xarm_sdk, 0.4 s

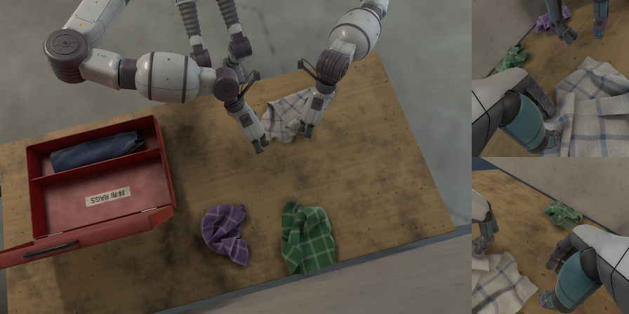R 764 -24 868, -1 17 -99, 100 8 0, 42, tips 21 27 154, 30 89 154, 6 89 154. L 758 168 822, -1 2 -100, -82 58 2, 29, tips 22 -32 154, 30 -81 155, 6 -82 155. Base. Camera 1165 -187 2020, -29 6 -96, 30 95 -4
right.set_servo_cartesian([764.4, -23.8, 868.4, 179.8, -9.8, 94.6])
right.set_gripper_position(299)
right.move_thumb(21.0, 26.5, 153.6)
right.move_index(29.9, 88.6, 154.3)
right.move_middle(5.5, 88.8, 154.2)
left.set_servo_cartesian([757.9, 167.8, 821.8, 178.8, 0.3, -125.3])
left.set_gripper_position(206)
left.move_thumb(21.6, -32.1, 153.5)
left.move_index(30.1, -80.5, 155.1)
left.move_middle(5.8, -82.3, 154.6)
base.move(0.0, 0.0, 0.0)

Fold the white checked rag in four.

right.set_servo_cartesian([764.8, -23.7, 868.2, 179.8, -9.8, 94.6])
right.set_gripper_position(303)
right.move_index(30.5, 89.6, 154.7)
right.move_middle(5.6, 89.3, 153.9)
left.set_servo_cartesian([753.0, 170.8, 818.9, 178.4, 0.3, -125.4])
left.set_gripper_position(84)
left.move_thumb(21.6, -41.1, 153.6)
left.move_index(30.1, -69.3, 155.2)
left.move_middle(5.8, -74.0, 154.6)
base.move(0.1, 0.1, 0.0)
